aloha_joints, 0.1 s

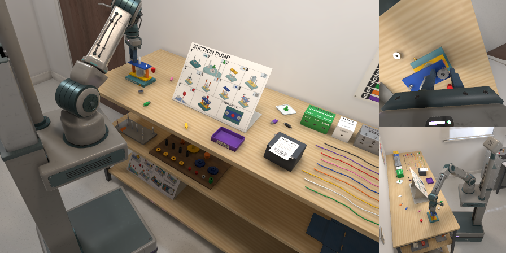R joints -24 48 37 79 -29 64 -111, 476 434 116, -1 0 -100, 7 100 0, 35. Torso joints 503. Base. Camera -116 -840 751, 49 61 -62, 81 -58 7
[-0.420, 0.833, 0.648, 1.376, -0.510, 1.111, -1.936, 0.32, 0.503, 0.000, 0.000, 0.000]

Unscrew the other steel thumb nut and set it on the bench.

[-0.485, 0.804, 0.533, 1.370, -0.417, 1.092, -1.489, 0.32, 0.503, 0.000, 0.000, 0.000]
